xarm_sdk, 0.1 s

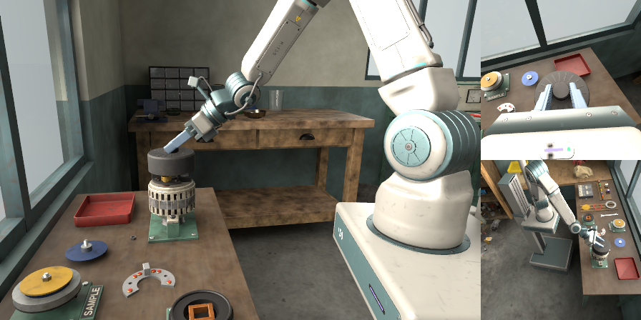R 551 -261 217, 78 -1 -63, -1 -100 1, 34. Base. Camera 367 554 412, 2 -96 -27, -100 -2 2
arm.set_servo_cartesian([551.1, -261.5, 216.7, 179.5, -51.0, -0.4])
arm.set_gripper_position(265)
base.move(0.0, 0.0, 0.0)

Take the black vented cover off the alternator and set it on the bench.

arm.set_servo_cartesian([549.6, -288.8, 243.6, 179.6, -51.1, -0.3])
arm.set_gripper_position(3)
